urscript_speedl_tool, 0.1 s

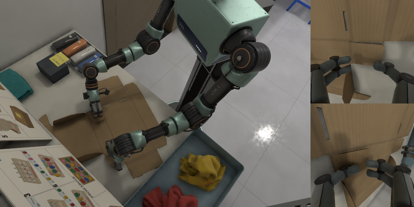R -170 1056 528, 13 78 -61, 44 -60 -67, 14, tips 0 -16 129, 12 15 131, -12 16 130. L -66 1049 318, -23 97 8, 40 17 -90, 46, tips 0 32 130, 12 -31 131, -12 -31 131. Base. Camera 1080, 11 86 51, 99 -12 0

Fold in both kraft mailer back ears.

speedl(in_tool([-0.003, 0.011, -0.017, 0.00, 0.00, 0.00]), a=5) # right
rq_move(198) # right
set_thumb([0.000, 0.000, 0.000]) # right
set_index([0.000, 0.000, 0.000]) # right
set_middle([0.000, 0.000, 0.000]) # right
speedl(in_tool([0.015, 0.060, 0.008, 0.00, -0.01, -0.09]), a=5) # left
rq_move(162) # left
set_thumb([0.000, 0.000, 0.000]) # left
set_index([0.000, 0.000, 0.000]) # left
set_middle([0.000, 0.000, 0.000]) # left
set_base([0.000, 0.000, 0.00])
